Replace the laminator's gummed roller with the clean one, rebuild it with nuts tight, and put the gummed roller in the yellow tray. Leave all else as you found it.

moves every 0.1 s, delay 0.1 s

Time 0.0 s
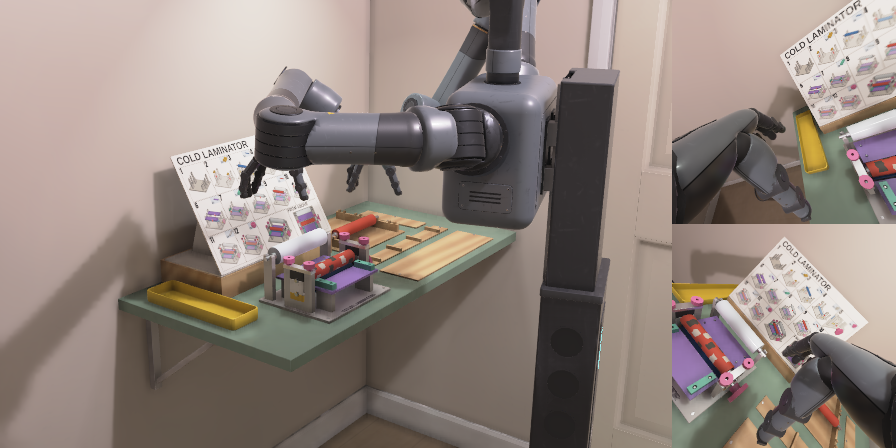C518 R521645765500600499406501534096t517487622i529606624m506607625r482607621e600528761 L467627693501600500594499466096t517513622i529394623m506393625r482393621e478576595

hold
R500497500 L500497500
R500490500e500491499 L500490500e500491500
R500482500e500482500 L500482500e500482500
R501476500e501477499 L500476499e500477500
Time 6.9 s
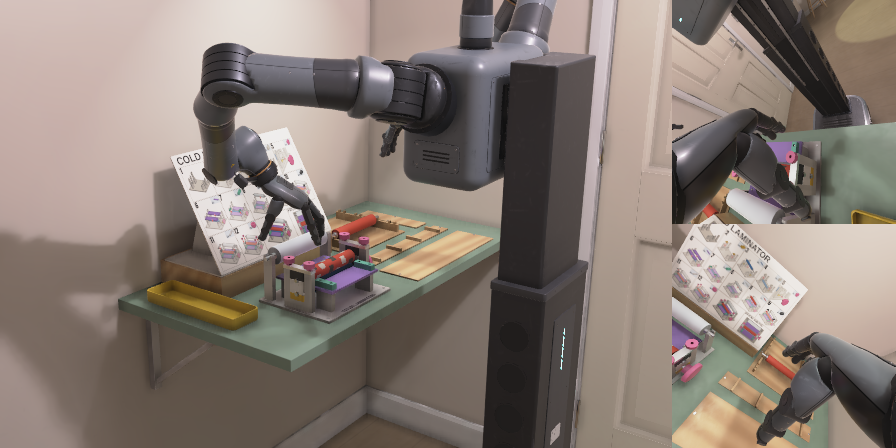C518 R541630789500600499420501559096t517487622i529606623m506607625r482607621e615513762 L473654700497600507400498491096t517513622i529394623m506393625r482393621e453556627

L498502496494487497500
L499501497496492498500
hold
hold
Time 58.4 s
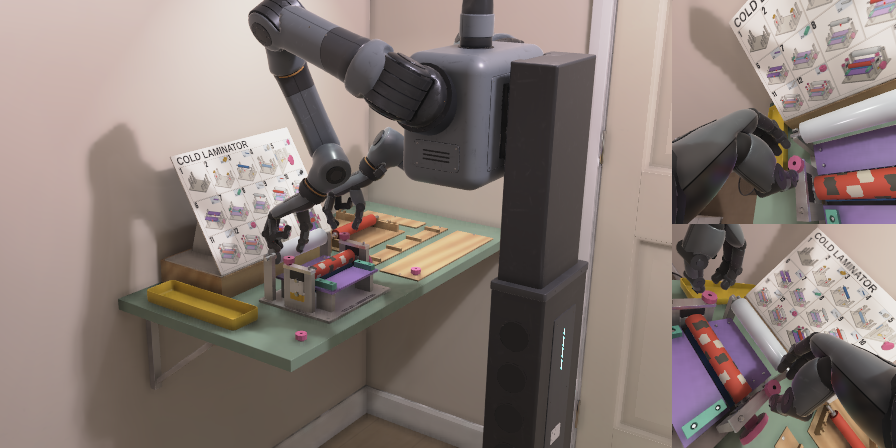C518 R503665758501600499403501525033t517522623i526572624m506572625r487540567e583562798 L472664715500600499597499475032t517477623i526428624m506429624r487460567e470538679

R500510499 L500511499
R500512499 L500513499500500499500
R500511500 L500511500
R500507500 L500506500
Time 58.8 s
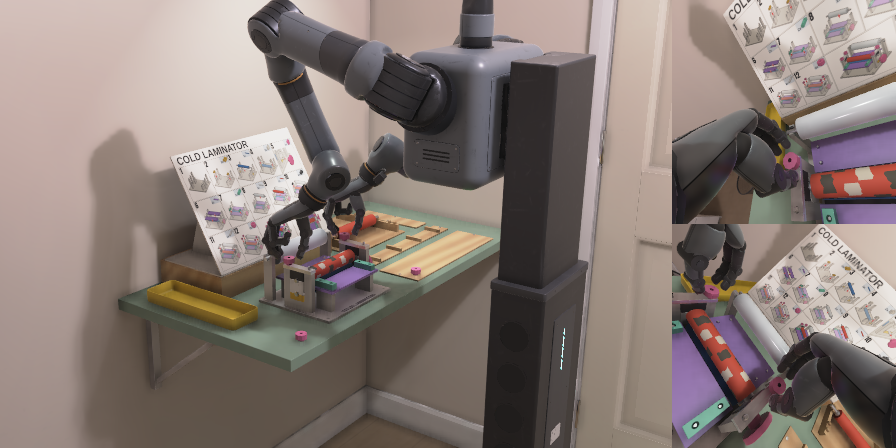C518 R503670757501600499403501525033t517522623i526572624m506572625r487540567e582566798 L472669715501600499597499475032t517477623i526428624m506429624r487460567e470542681

hold
hold
hold
R499501500t500502500i500498500m500497500 L500502501500499500500t500499500i500502500m500502500
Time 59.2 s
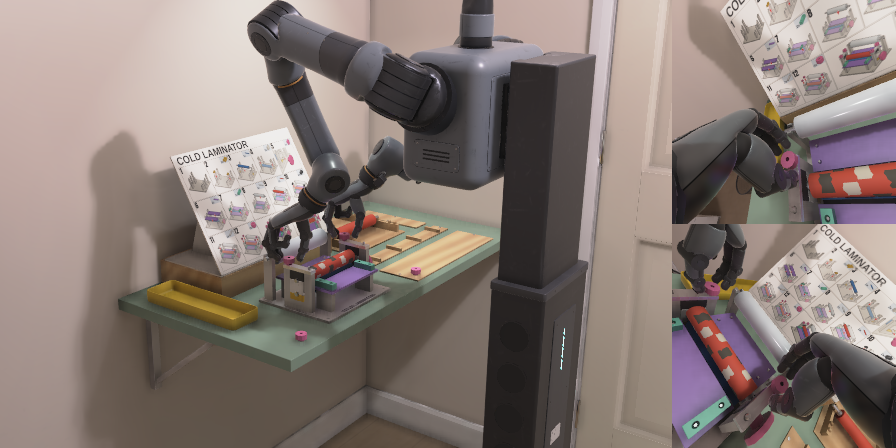C518 R503670757501600499403501525033t517522623i526572624m506572625r487540567e582566798 L472670715501600499597499475032t517477623i526428624m506429624r487460567e470543681

R498503500t500508500i499493500m500495500 L499503501t500493500i499507500m500505500
R499503500500499500500t500510500i499491500m500495500 L499503501500499500500t500491500i499509500
Rt500504500i500496500m500494500 Lt500497500i500504500m500505500
R500500500500499500500t500499500i500501500m500499500 Lt500503500i500499500m500505500
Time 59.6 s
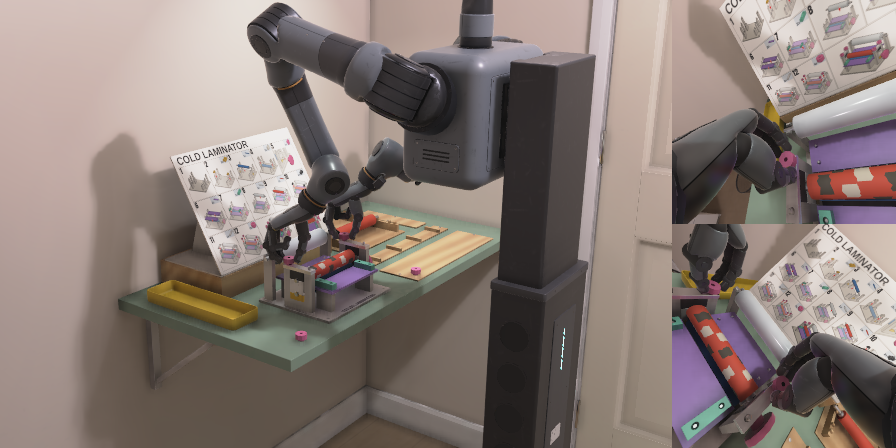C518 R503671757501600499403501524021t517528624i525565625m506566625r487540567e581567798 L472671716501600499597498477021t516472623i525435625m506433624r487460567e469544681

R499500501500499500500t502518494i499492497m500492496r500500499 L500501500500499500500t501493499i500505499m500503499
R499500501500498500500t504532487i499484495m500485493r500500497 L500501501500498500500t504471489i499516495m500512494r500500498
R499500501500494500500t505537482i499482493m500483491 L500500501500494500500t506455477i498525490m500519489r500500497
R499500502500476500500t505540479i498480492m500483491r500500497 L499500501500475500500t506463482i498521492m500516492
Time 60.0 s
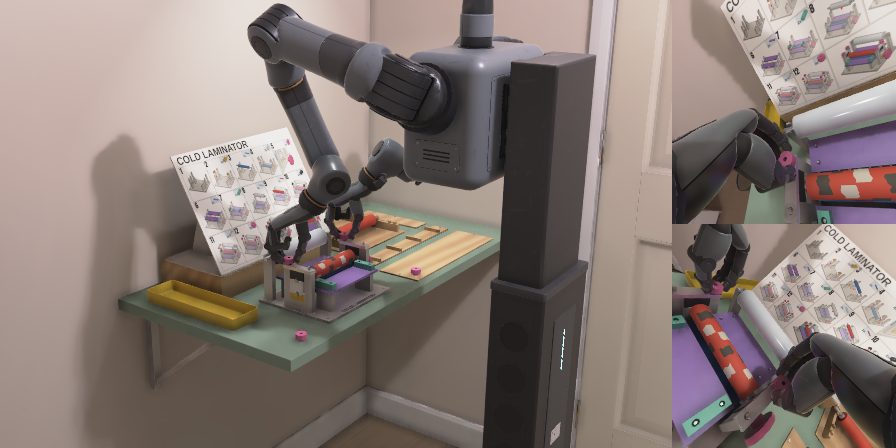C518 R503671757501600499402501521016t517530623i525563624m506562623r487540565e581567798 L472671716501600499598499479016t516469623i525436624m506438623r487460566e469544681

R498499502500456500500t506544475i498478490m500481490r500500497 L498500501500456500500t506463482i498522492m500517492r500500497
R498499501500446501500t507545473i498476489m500480489r500500497 L497500501500447500500t508461480i498523491m500518491r500500497
R498499501500444501500t506542477i498479491m500482491r500500497 L497500501500445500500t508462480r500500497
R497499501500444500500t505537480i498481492m500484492r500500497e479499498 L497500500500444500500t508465483i498520492m500515493r500500497
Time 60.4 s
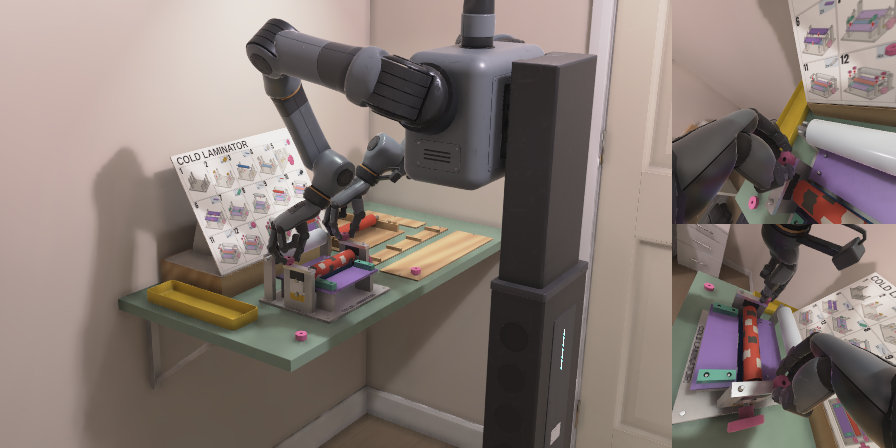C518 R503671757500600499414499449014t517532622i525563624m506562623r487541561e581563798 L472671716501600500586499551015t515469622i525437624m506438623r487459561e467554682

R497499500500445500500t504533485i499484494m500486494 L497500499500444500500t507471488i499516494m500512495
R497499500501445499500t503528488i499486495m500489495r500501498 L497500499500445499500t506475491i499514495m500510496r500499497
R497499499501444500500t503525490i499487496m500490496r500501498 L498500498500445499500t505479493i499512496m500508497
R498500499500445500500t502522491i499489496m500491496e454505485 L498500498500445500500t504481494i499511496m500507497r500499498
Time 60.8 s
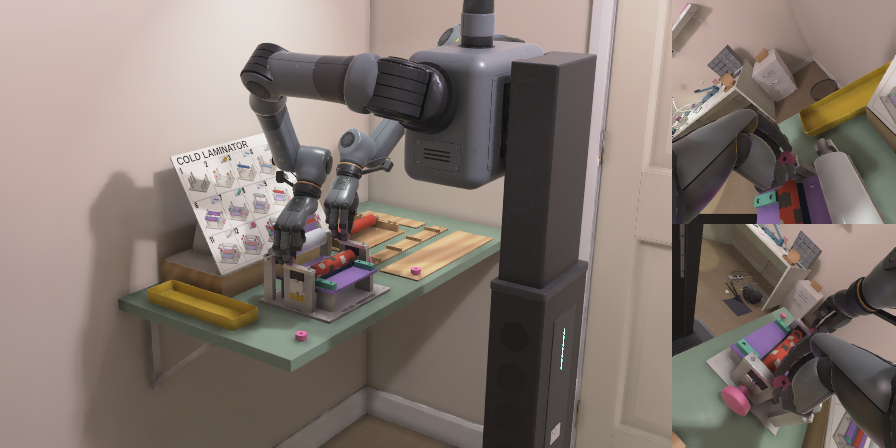C518 R503671758500600499479499402015t518531622i525563624m506562623r487541558e568565795 L472671716501600500521500598016t516469623i525437625m506438624r487459558e464565679

R498500498500445499500t502521492m500492496r500501499 L498501498500444500500t504482495i499511497r500499499
R499499498501444499500t501522492m500491496 L498501498500444499500t504482494r500499499
R499499498501444500500t502528488i499485495m500488495 L499500497500444499500t504478492i499513496m500508497e486512473
R499499497500444500500t503534484i499483493m500486493r500501500 L499500497500445500500t504477492
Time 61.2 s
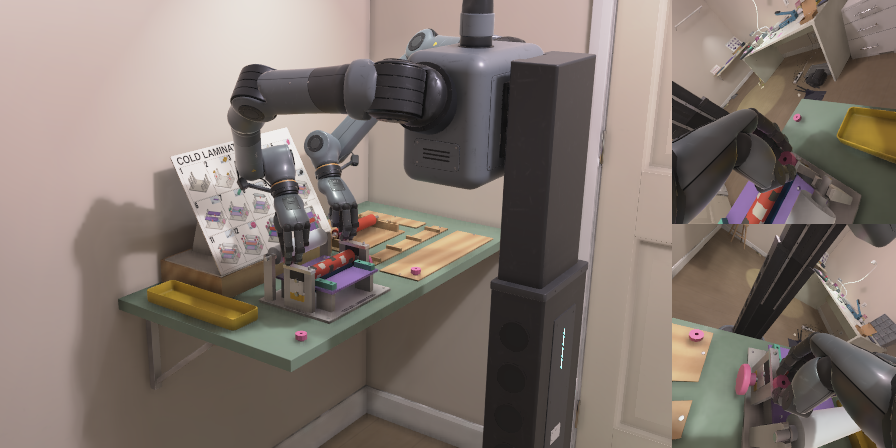C518 R503671758500600499557499418016t517531622i525563624m506562623r486542557e549566787 L472670716501600500442501581016t516470623i525436625m506438623r486458557e459572670

R500499497500445499500t504535483i499481493m500485493 L500501497500445500500t504475491i499514495m500509496
R500499497501444499500t505539481i498478492m500482492 L500501497500444500500i499515495m500510496
R501499497501444500500 L501500497500444500500
R501499498501444500500t505538481i498479492 L501500497500444500500
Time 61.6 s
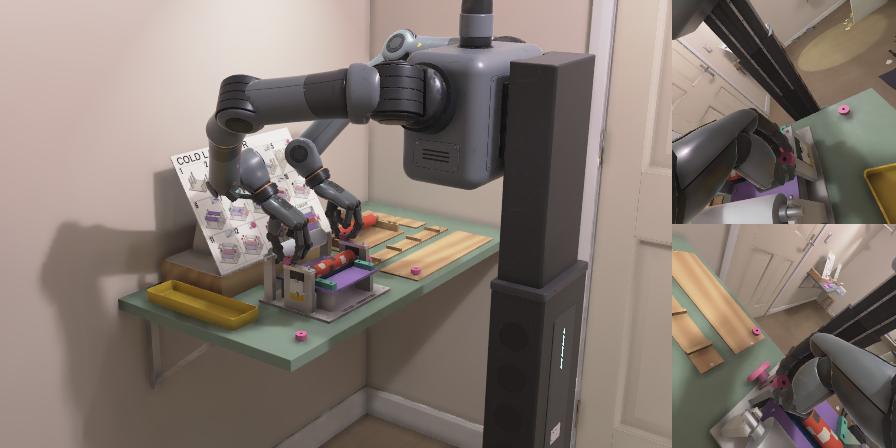C518 R503671758500600499599500487015t517531623i525563624m506562623r486543557e537564777 L471670716500600500401500513016t516469623i525437625m506438624r486457556e453574652

R501499498500445499500t504534484i499482493m500485493e480480477 L501501498500445499500e493495452
R502500499500444499500t503529488i499484494m500487495e486483483 L501500498501444499500
R502500499501444500500t502525491i499487496m500490496 L501500499501444500500t505477491i499513495m500508496
R502499500501445500500t502522492i499488496m500491496 L502501499500445500500
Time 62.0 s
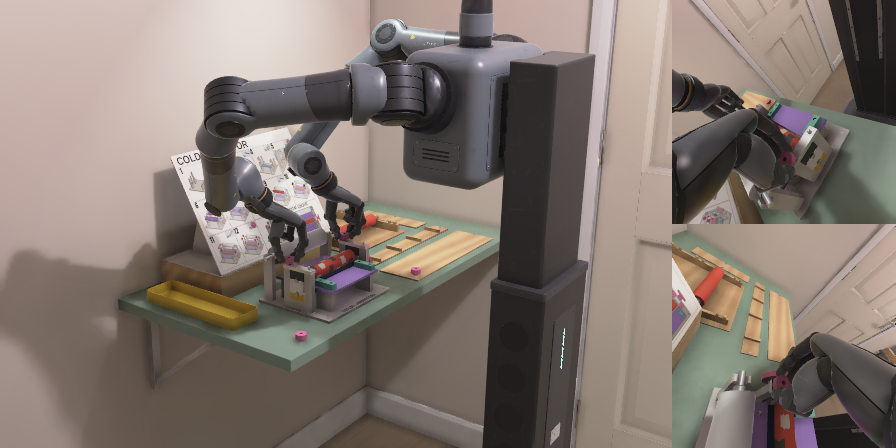C518 R503671757501600499583500556015t517531623i525563624m506562624r486543557e532559771 L471670716501600500417501444015t516469623i525437625m506438624r486457556e451572637

R502500500500445500500t502520494i499489497m500492497 L502500500500445500500t505479493i499513496m500508497
R501500501500445500500t501518494i499490497m500493497 L503500501500444499500t505476491i499515495m500510496
R501500502500444499500t501519494e504481499 L503500503501444499500t505471488i499517494m500512495
R501500502501444499500e508485504 L502499503501445499500t505471488m500511495e500476529
